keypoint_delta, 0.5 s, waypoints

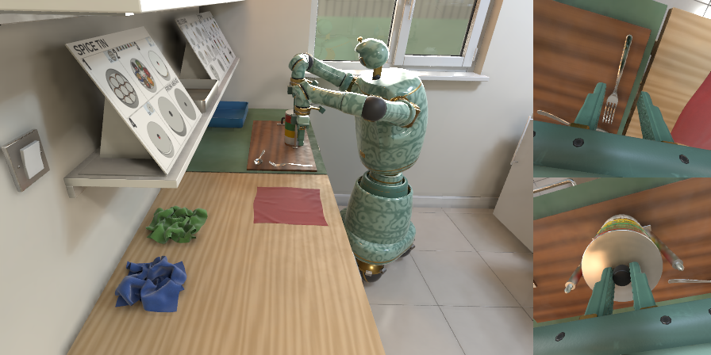R 152 485 1626, 0 100 0, -1 0 -100, 20. L 155 541 1357, 0 100 1, 2 1 -100, 40. Base. Camera 676, 1 47 88, 100 -2 0

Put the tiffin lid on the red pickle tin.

R500508500499500480499500521
